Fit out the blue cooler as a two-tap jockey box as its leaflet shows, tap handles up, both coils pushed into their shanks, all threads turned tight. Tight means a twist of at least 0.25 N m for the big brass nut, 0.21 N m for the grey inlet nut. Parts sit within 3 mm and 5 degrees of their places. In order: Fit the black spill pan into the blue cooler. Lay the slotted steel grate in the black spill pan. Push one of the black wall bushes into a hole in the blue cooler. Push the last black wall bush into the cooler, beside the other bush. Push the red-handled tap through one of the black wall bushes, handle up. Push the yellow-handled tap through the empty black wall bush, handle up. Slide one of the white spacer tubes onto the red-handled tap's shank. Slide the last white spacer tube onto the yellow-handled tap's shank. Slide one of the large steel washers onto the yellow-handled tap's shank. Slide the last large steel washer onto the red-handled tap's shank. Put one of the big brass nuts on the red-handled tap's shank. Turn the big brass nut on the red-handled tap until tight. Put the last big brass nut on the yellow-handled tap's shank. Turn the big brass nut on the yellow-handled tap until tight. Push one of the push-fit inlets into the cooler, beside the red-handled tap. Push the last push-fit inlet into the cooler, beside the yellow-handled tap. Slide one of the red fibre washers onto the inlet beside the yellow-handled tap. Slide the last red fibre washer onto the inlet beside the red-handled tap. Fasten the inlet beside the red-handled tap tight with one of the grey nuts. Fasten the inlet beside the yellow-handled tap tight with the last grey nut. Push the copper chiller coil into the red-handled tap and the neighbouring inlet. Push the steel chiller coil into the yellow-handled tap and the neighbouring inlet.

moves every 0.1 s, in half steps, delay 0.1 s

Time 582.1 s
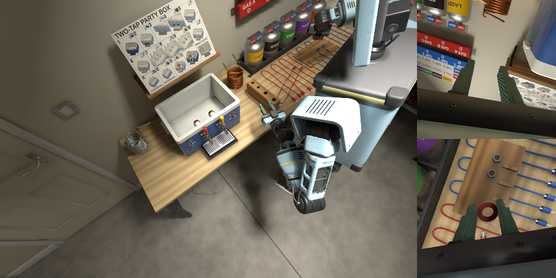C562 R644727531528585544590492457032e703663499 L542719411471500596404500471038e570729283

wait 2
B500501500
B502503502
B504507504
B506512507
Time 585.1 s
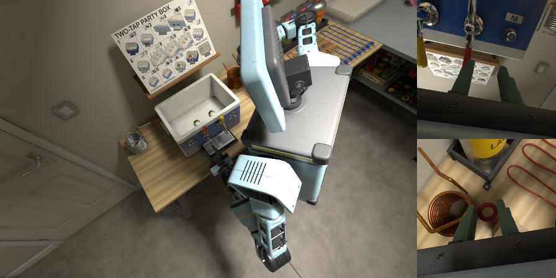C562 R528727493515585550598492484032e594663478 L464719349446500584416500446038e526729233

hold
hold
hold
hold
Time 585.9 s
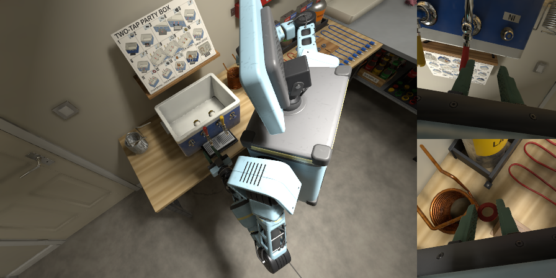C562 R529727493515585550598492484032e594663477 L464719349446500584416500446038e526729233

R481440485472484503500 L427548530500500500506
R470412475461478504500 L411558536
R461400465453474503500 L419554533500502500500
R445408442455474502500 L449534521
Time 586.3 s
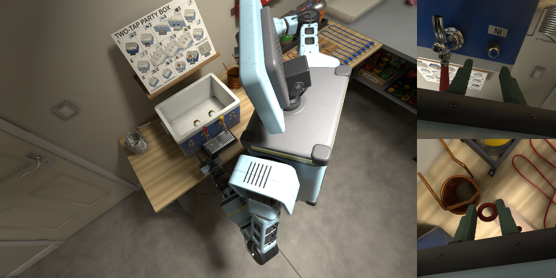C562 R523710487507596528600492501032e595660477 L448730357446500584416500446044e513735242

R428432421462478502500
R421454409470482504500e423470509
R419468403476486504500e419470505
R418478401479488503500e414472500
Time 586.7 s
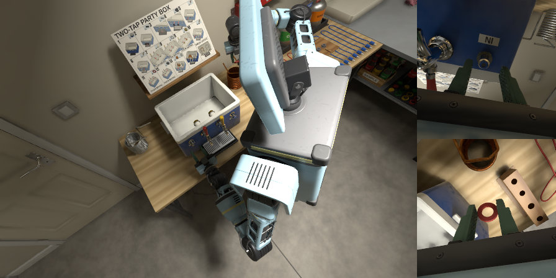C562 R506698469502600505599497517032e580653479 L446732358447500585415500447044e511735242

R416486400480490504500e414474496
R416492400483490503500
R417494403485492504500
R418496401485492504500
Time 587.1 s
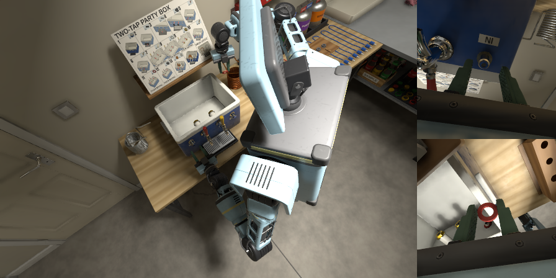C562 R488696448501600492597501524032e560649477 L446732358447500585415500447044e511735242

R418498401487492505500e407490473
R418500401487492505500e408490467
R418500401485492504500e410494461
R418504401485490504500
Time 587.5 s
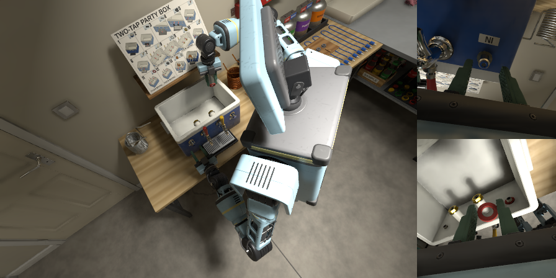C562 R468696424499598480595507530032e540647470 L446732358447500585415500447044e511735242

R419508403484490506500
R418514401481488507500
R421522403481488507500e423524447
R425536404478484510500e432534447
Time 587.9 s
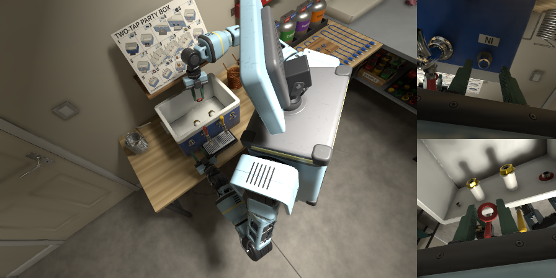C562 R453698405497595469592514536032e521651459 L446732358447500585415500447044e511735242

R433554410473480512500e445554453
R451578429467476514500e466578469
R469602448465474515500e483598484
R480590467469478514500
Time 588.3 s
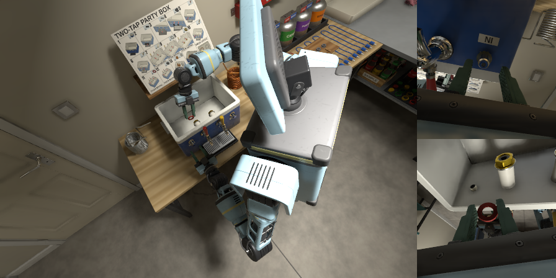C562 R441717388497584445581534547032e512667451 L446732358447500585415500447044e511735242

R488564479477484512500
R493534490489492506500
R499514497
hold
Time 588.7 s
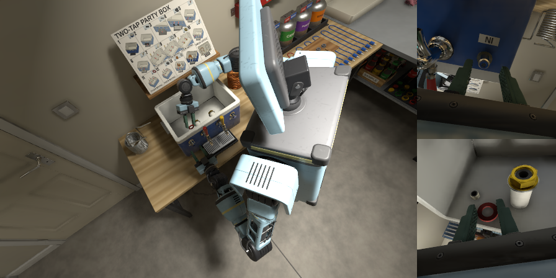C562 R440723385497579439577541548032e512676449 L446732358447500585415500447044e511735242

hold
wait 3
R501500503
hold
hold
